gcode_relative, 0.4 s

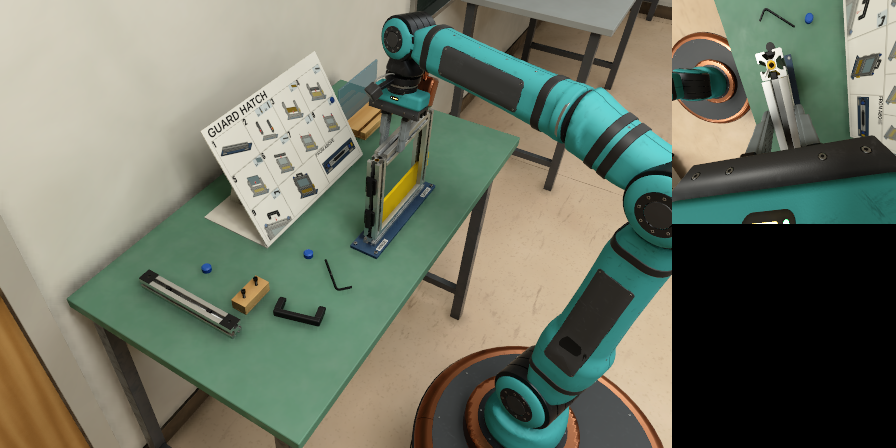R 506 -93 243, -1 17 -99, 100 3 0, 30. Camera 17 824 977, 41 -60 -68, -82 -57 0

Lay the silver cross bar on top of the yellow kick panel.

G91 G1 X0.0 Y0.2 Z-66.1 A0.0 B0.0 C0.0 S0.0
